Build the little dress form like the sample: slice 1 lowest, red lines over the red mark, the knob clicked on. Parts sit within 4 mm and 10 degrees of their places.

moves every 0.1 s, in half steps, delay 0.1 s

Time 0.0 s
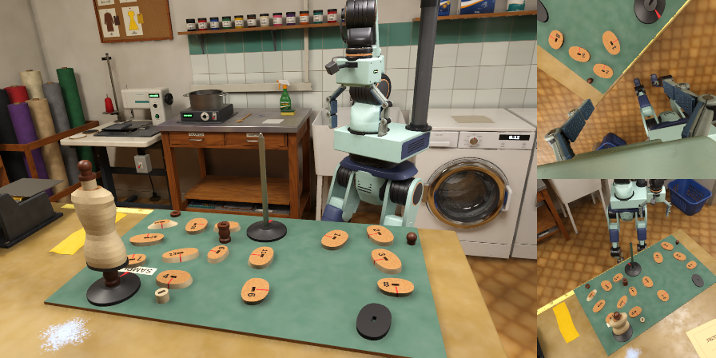C521 R558559489500600501432499573138e577458569

hold
B501499504
B505498514
B510496528
B514494541
B518492552
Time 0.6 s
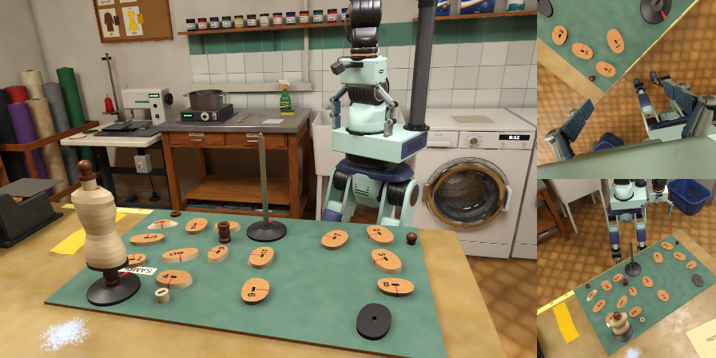C521 R561559486500600501428499569138e576458567

B521491561
B523490568
B524490572
B525490573
B525490571
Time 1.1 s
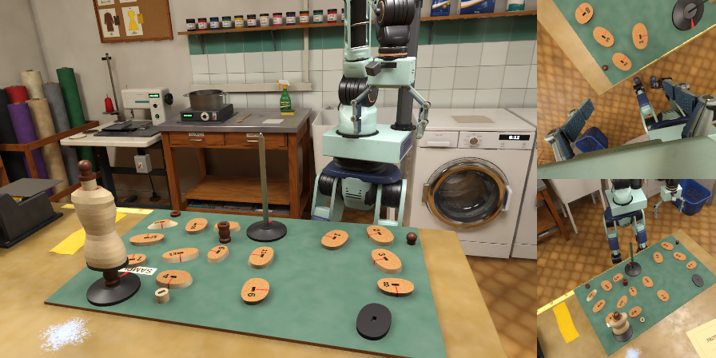C521 R576559476500600501413499549138e570458558

B523491566
B521491561
B517493550
B513495539
B509496527
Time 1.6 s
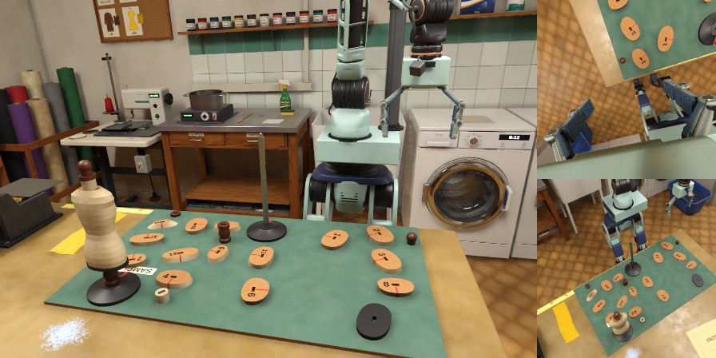C521 R591559469499600501404499528138e567458547

B504498513
hold
hold
hold
hold
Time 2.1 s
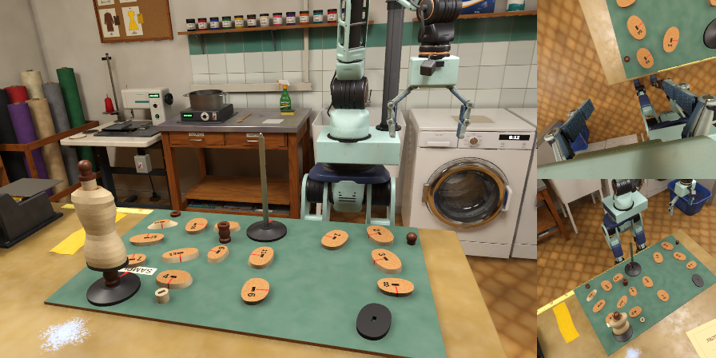C521 R594559468499600501403499524138e567458545

R487504504
R470512508500502500500
R435524502497512500500
R403534491494524503500
R386538484491540505500
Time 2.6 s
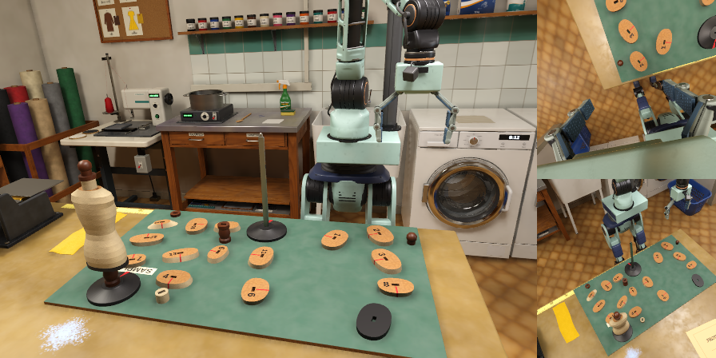C521 R580564468499600498406500533138e566457548

R385540483490552507500
R390538483488558508500
R389538482488562511487
R389538482489562512500
R389538482489560512466
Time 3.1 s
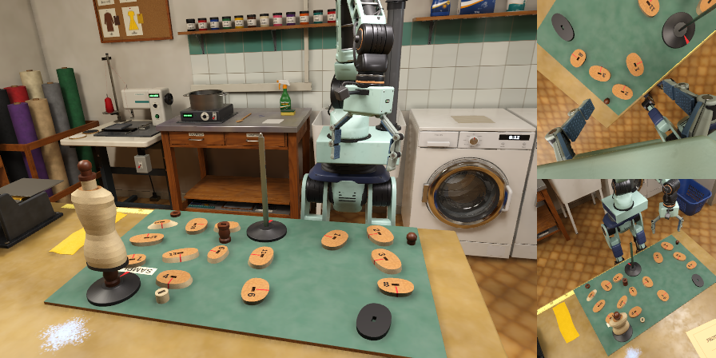C521 R552574464490599492433499574134e562458545

R391536480491560514500
R389536482493562517466
R389536482496562517500
R387536486496562517466
R390534489498560518500
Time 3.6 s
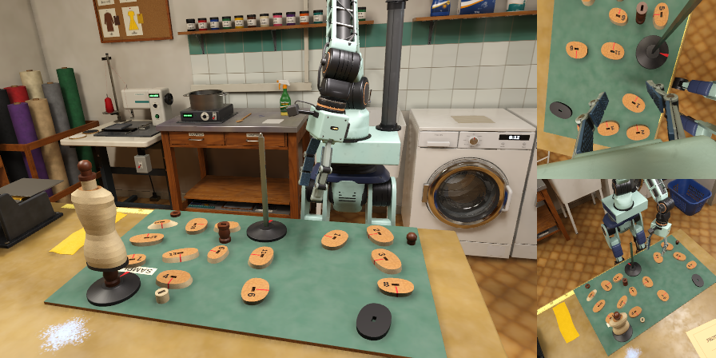C521 R522584459474597497485499599077e555463532

R390534492499560517477e468544432
R390534497502560517500e464550433
R388536507503560516500
R390538518505560514500
R392538530505554514500
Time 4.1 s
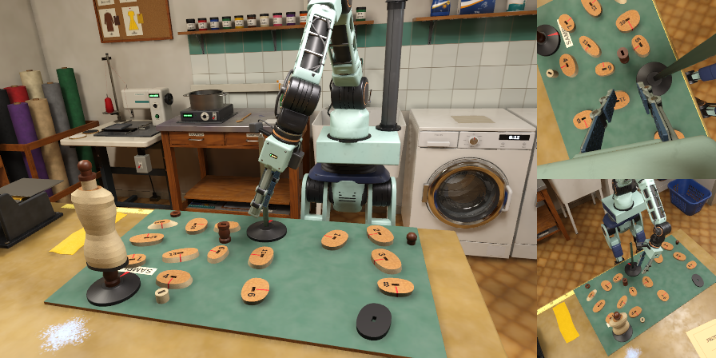C521 R488595460465591521547498588048e543480510

R402538543505542512500
R414536551504528507500
R440526541501514504500
R463518528
R485508513
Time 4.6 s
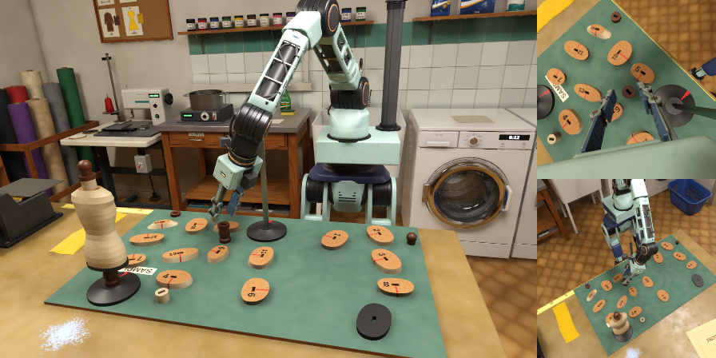C521 R469603470466588532567499574048e535489505

hold
hold
hold
R506506497500502500500
R510514499500504500500
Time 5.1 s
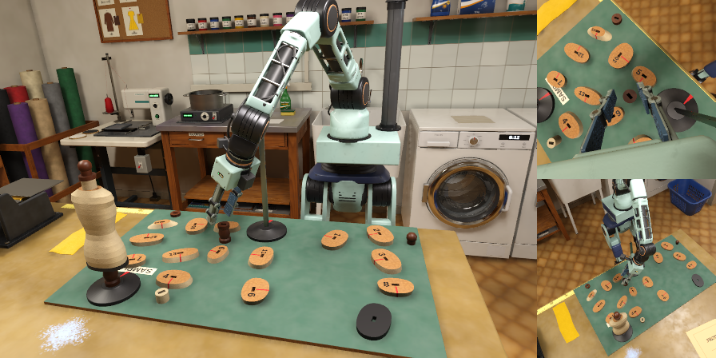C521 R468604471465588532567499575048e534489505

R509526498500504500500
R504532499e491518490
R500530500e490514492
R500522500e495510494
R500510500e497506497
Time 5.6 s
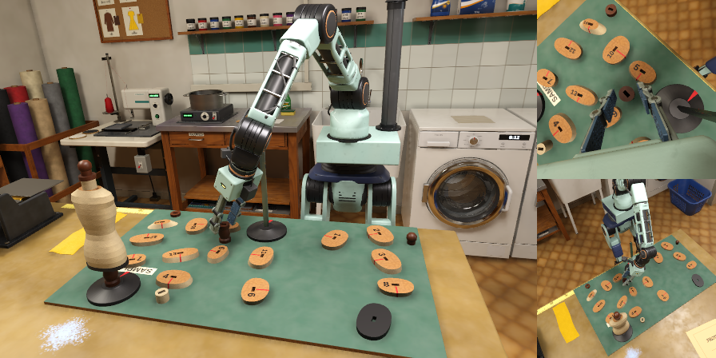C521 R469611471466588533568499573048e533492503

hold
R500500500500500500475
R500500500
hold
hold
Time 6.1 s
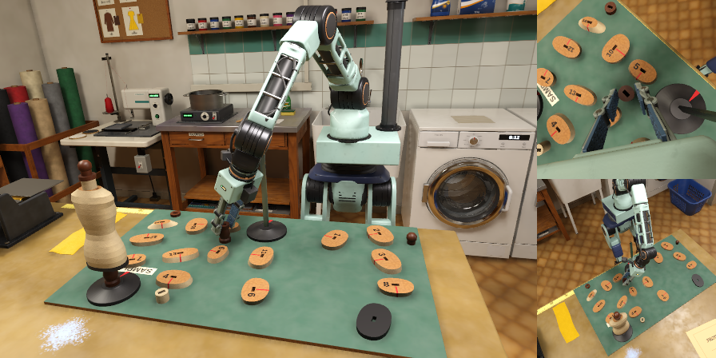C521 R469612471466588533568499573032e533493502

hold
hold
hold
R500500500500500500490
hold
hold
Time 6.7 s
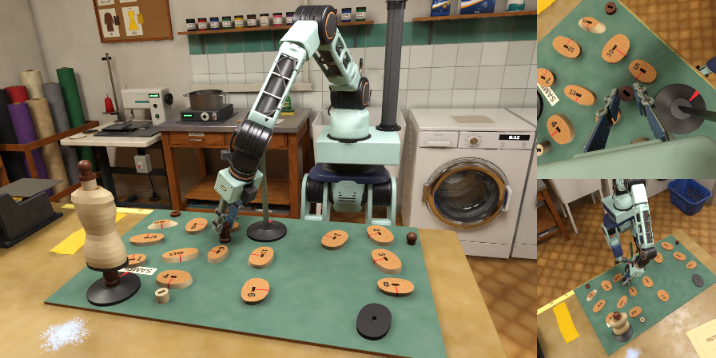C521 R469612471466588533568499573030e533493502

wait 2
R500480500
R500454500
R496420501
R493396504
R488380511500502500500
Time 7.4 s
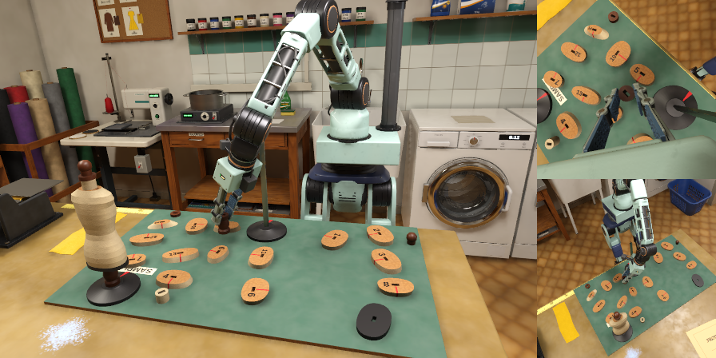C521 R469602471466588532568499573030e535488506

R489380518
R506382527501502499500e517450552
R527386535501504499500
R545392538
R556398535
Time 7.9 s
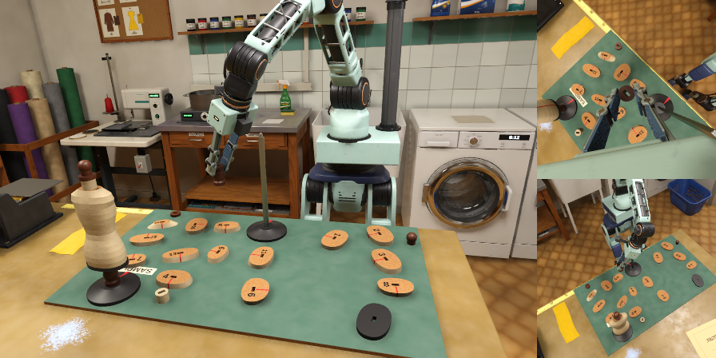C521 R471566478467589532569500572030e543470523

R566400529
R573408521501504499500
R576420504
R577436490
R560462480
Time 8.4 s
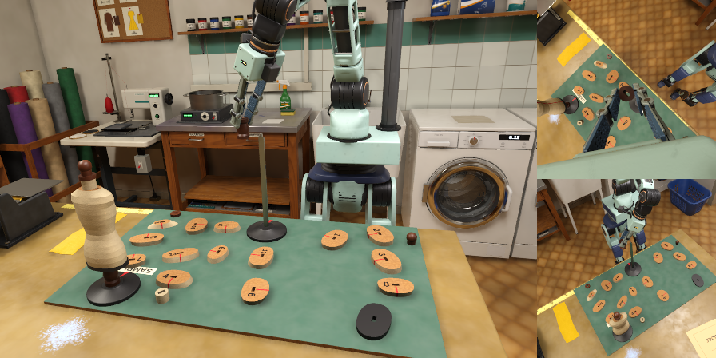C521 R488543483467589533570500571030e553462535

R539484478
R516498485
hold
hold
hold
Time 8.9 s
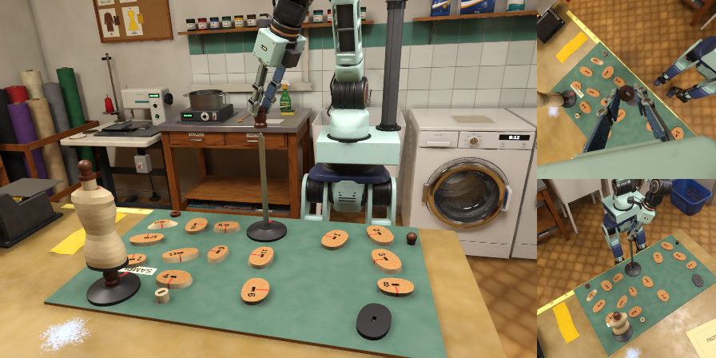C521 R497537480467588534571499571030e556462535

R497512500
R497522500
R497526500
R500524500
R501516499
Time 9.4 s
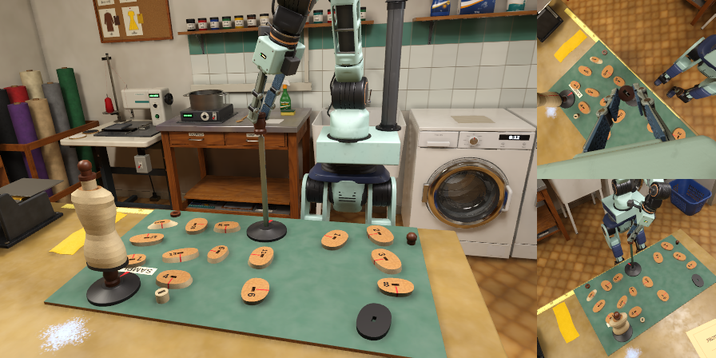C521 R496542479467588534571499571030e556462534

R501508499
R501504499
R503504500
hold
R500502500
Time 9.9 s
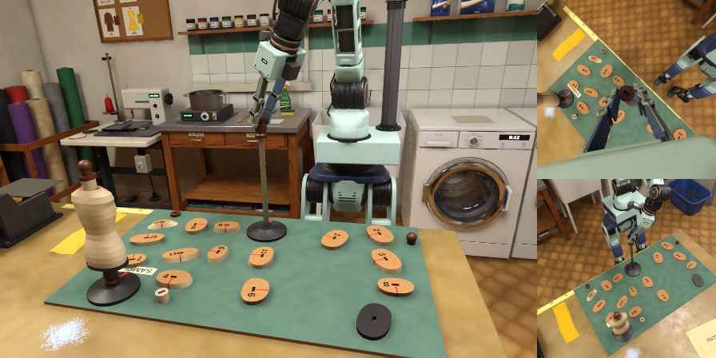C521 R497544479467588534571499571030e556462534

hold
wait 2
R500520500
R500544500
R499578499501500501500
R499606499
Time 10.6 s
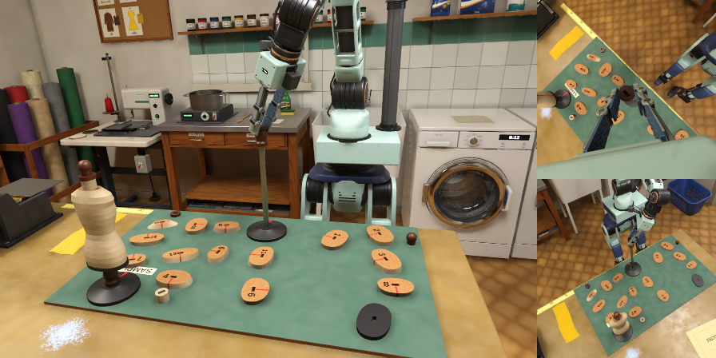C521 R497551479467588534571499571030e555463533

R500620500e479520465
R500624500
R500622500
R500622500
R500616500
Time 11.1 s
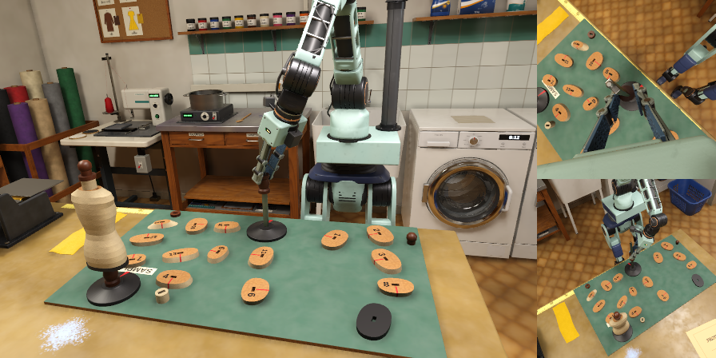C521 R497585480467588535571499571030e550470521

R500604500
R500576500
R500546500
R500522500
R500510500499500499524
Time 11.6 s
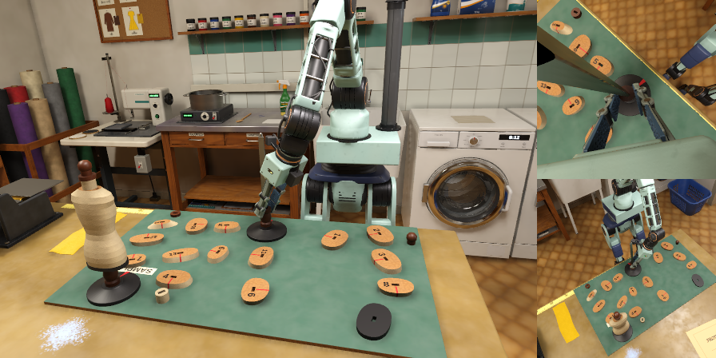C521 R497606480467588534571499571030e547479509

hold
R500500500
hold
hold
hold
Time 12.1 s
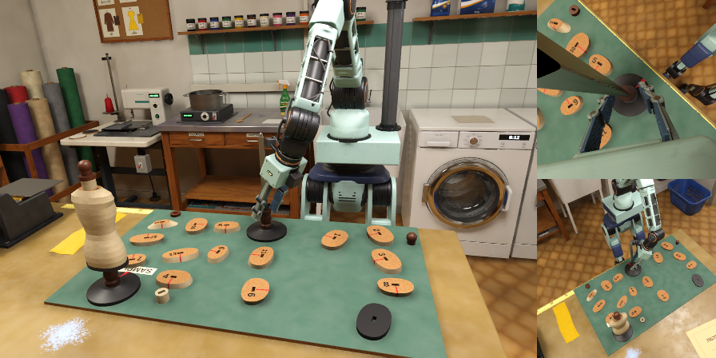C521 R497607480468588534571499571054e547480508

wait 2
R512492489
R527482473500498500500e508496500
R545472446500488500500e520496498
R556470425500474500500e530498492
R558480415500460503500e533500489
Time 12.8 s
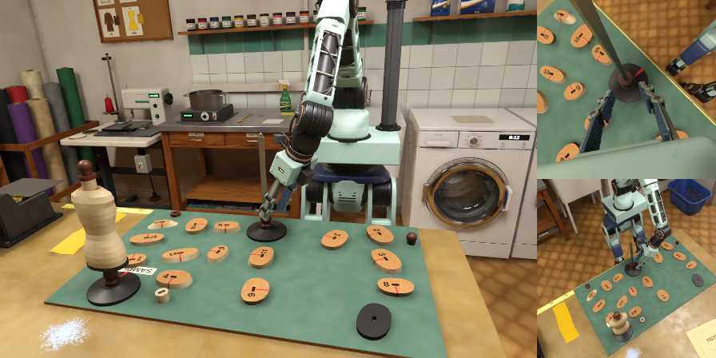C521 R504602471465589531566499575054e549479508

R554492414499446501500
R548502413500440500500
R545504416500440500506
R548506419500442500500
R551504419499440499511
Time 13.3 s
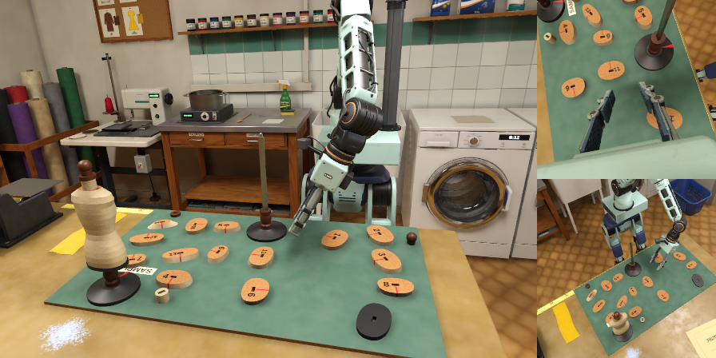C521 R518601447454588510519499598057e557480505

R552504421499440499500
R554504422499440501505
R555506424499440501500
R556506422499440499504e493508493
R554506422499440499500
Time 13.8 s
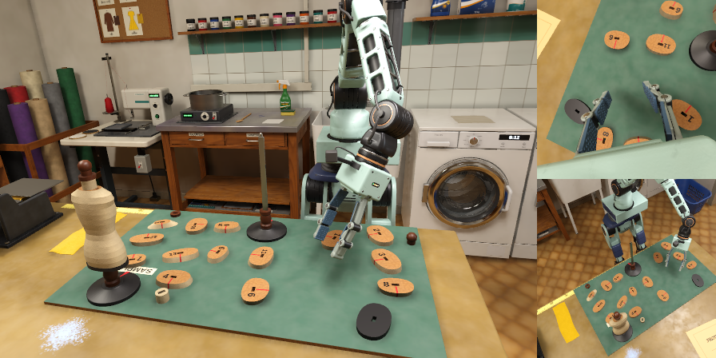C521 R534603426456588483463499593072e561481503

R548506422499442499500
R548512419500442500500
R541518414500442500500
R529530412499450499500
R513536413499464499500
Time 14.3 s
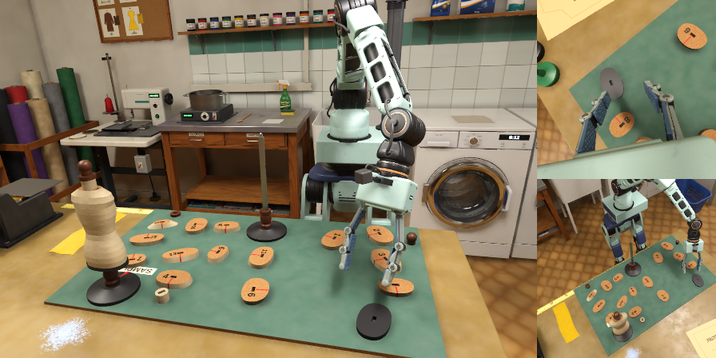C521 R547606403472589463419499559074e557488498

R499532436499480499500
R492524464
R492510485
hold
hold
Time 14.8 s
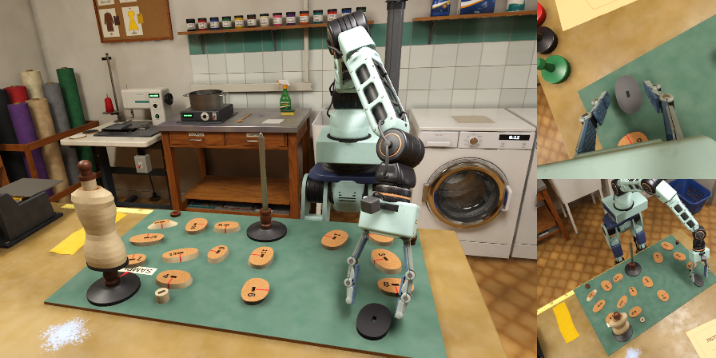C521 R547613391478589460412500548074e552500490

hold
R499514499500498500500
R500526497
R500530497
R500524500e496514493
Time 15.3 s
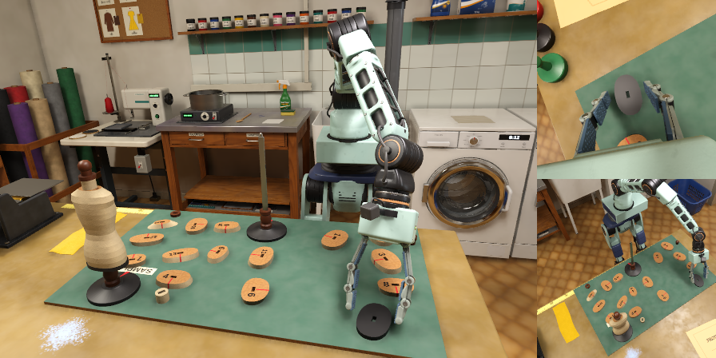C521 R547616391478589460412500548074e552501489

R500514500
hold
hold
R500498500500498500475
hold
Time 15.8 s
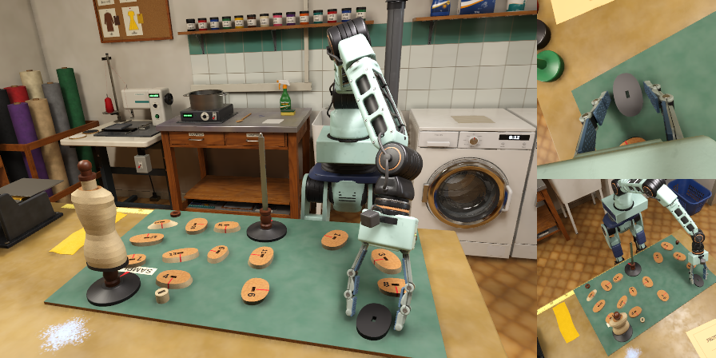C521 R547619390478589459412500548074e551503488

R499500501500500500500
R500500500
hold
hold
hold
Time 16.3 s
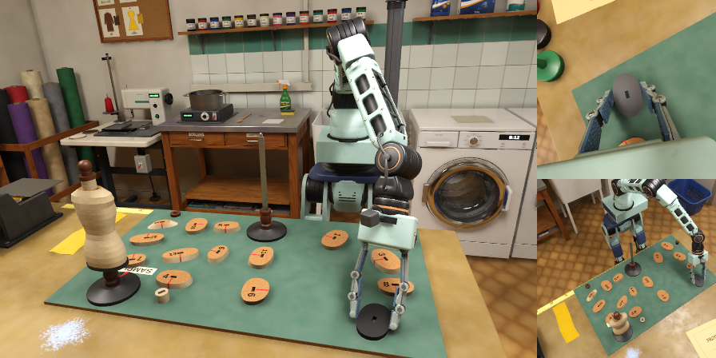C521 R547619390478589459412500547057e551503488

hold
R500478500
R497454506
R486426526500502500500
R473408551500506500500
R464406573500516500500
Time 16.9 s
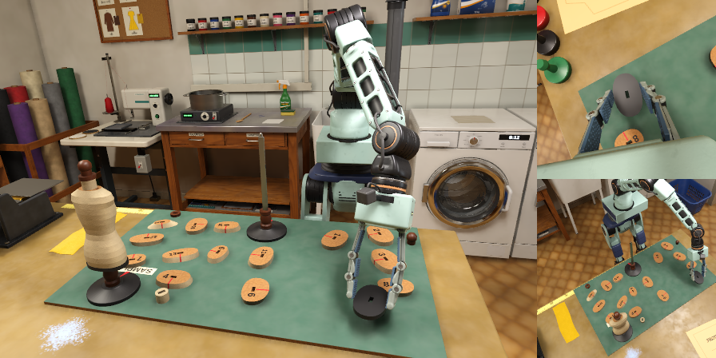C521 R545607394478588459412500548057e550496492

R457412584501530499500
R454416590503542500500e511432569
R456418594503552500500
R457424596503556500500
R457424598503558500500
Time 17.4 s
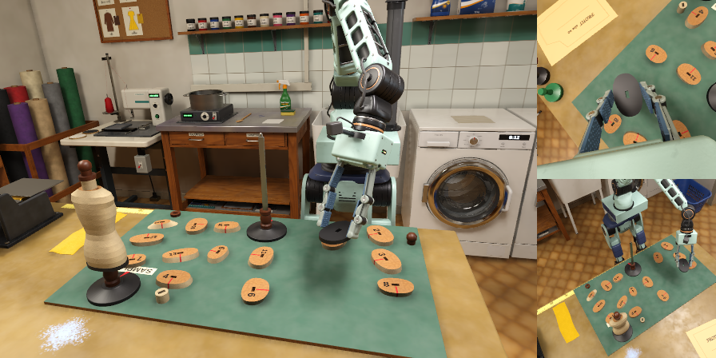C521 R533583418465588469434501575057e552475512

R457426598503556500500
R460426598503556500500
R461424600501556501500
R464424600501556501500
R467424600501556499500
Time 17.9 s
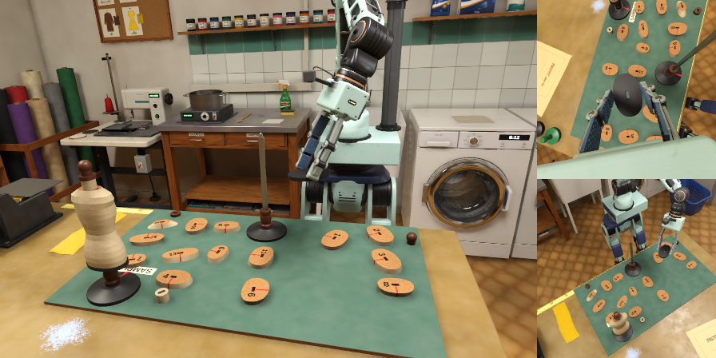C521 R522562445454588490480500598057e558464529

R464426600501556499500
R457430601503548500500
R448438601503538500500
R432464589503524500500
R421488571
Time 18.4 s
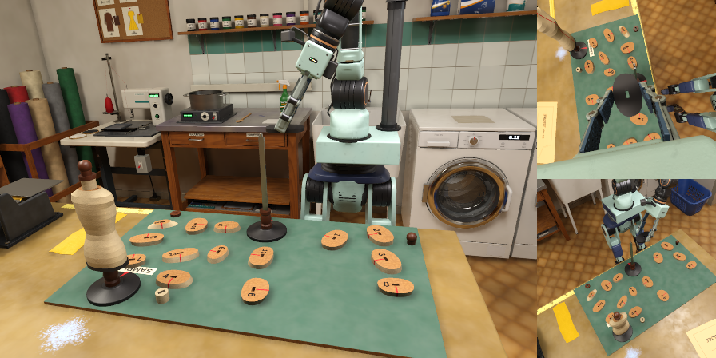C521 R509544472455588510522500597057e562458545

R434504543501504501500
R458510519
R480508507
R493504501500500500500
hold
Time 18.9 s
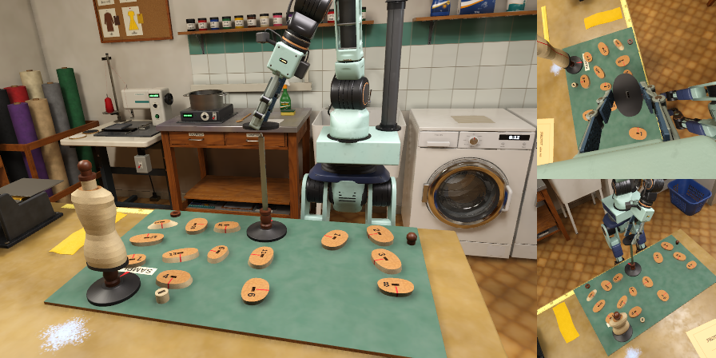C521 R497545480455588513525499597057e561457549

hold
R501510499
R500520500
R499526499
R500524500
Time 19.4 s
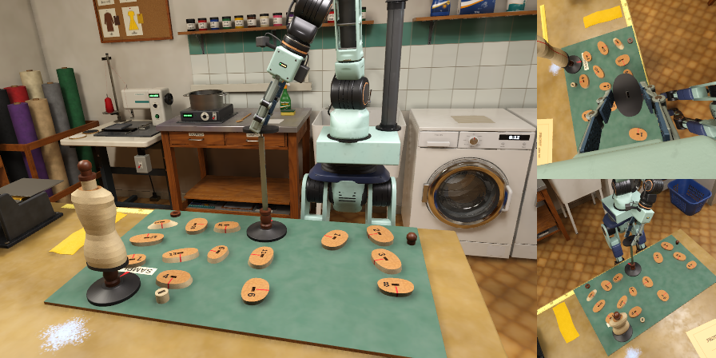C521 R497548480455588513525499597057e561457548

R500516500
R501506499
R501504499
R503504500
hold
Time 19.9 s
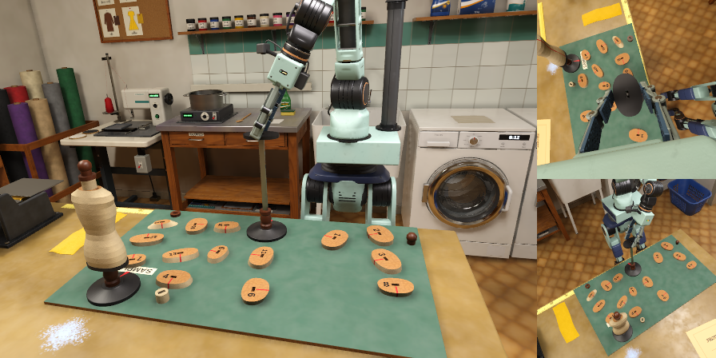C521 R497551480455588512525499597057e560458547

R500502500
hold
hold
hold
R500520500
R500546500
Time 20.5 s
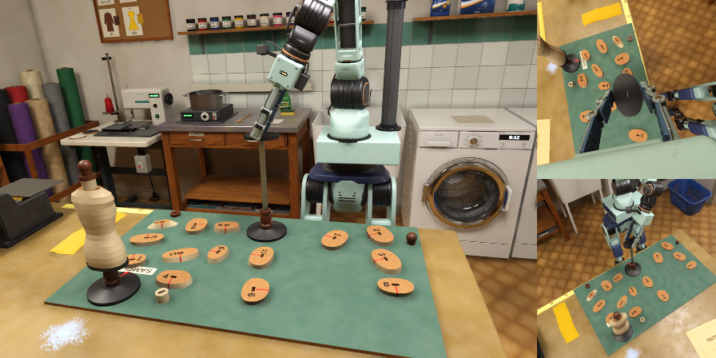C521 R497551480455588512525499597057e560458547

R500582500
R500608500
R500624500e466522447
R500624500e462526440
R499618501e468530437
